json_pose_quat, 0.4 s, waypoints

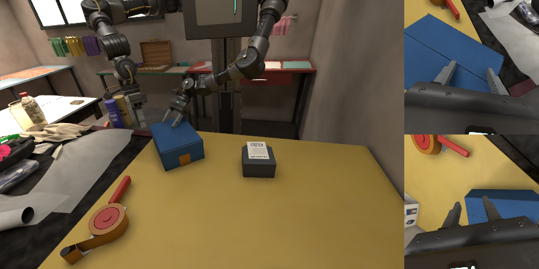R 610 -231 1015, 24 20 -95, -66 -69 -31, 50. L 427 -206 919, 66 -40 -63, -52 -85 0, 70. Base. Camera 1167 187 1366, -80 -25 -54, -25 97 -8
{"right": {"position": [0.610, -0.231, 1.015], "rotation": [0.137, -0.916, 0.370, -0.074], "gripper": 0.050}, "left": {"position": [0.427, -0.206, 0.919], "rotation": [0.116, 0.870, -0.244, 0.412], "gripper": 0.070}, "base": [0.000, 0.000, 0.000]}

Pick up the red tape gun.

{"right": {"position": [0.645, -0.243, 1.030], "rotation": [0.111, -0.943, 0.269, -0.162], "gripper": 0.045}, "left": {"position": [0.428, -0.206, 0.913], "rotation": [0.114, 0.873, -0.246, 0.407]}}
